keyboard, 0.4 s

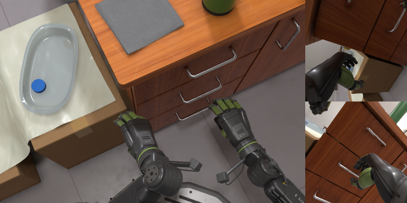R 177 1026 293, -27 77 58, -33 -64 69, 32, tips 15 24 124, 21 69 125, 4 73 126, -12 70 121, -28 72 109. L -65 947 207, -45 89 11, 9 17 -98, 57, tips 15 -11 124, 21 -83 125, 4 -83 125, -12 -83 122, -28 -85 109. Camera 1485, -1 95 31, 100 1 0

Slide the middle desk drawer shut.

R> d2 r2 s5 x1 ring 0 -1 -1
